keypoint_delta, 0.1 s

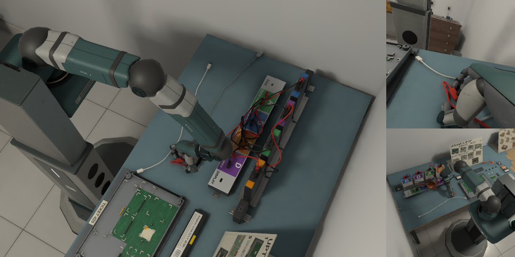R -154 1434 579, -33 91 -26, -61 1 79, 20, tips 17 22 106, 17 71 108, 7 43 74. Base. Camera 1431, -7 89 45, 100 7 0

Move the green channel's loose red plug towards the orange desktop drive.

R501495501502500496497500503t500499500i500501500m500500500 B500500500
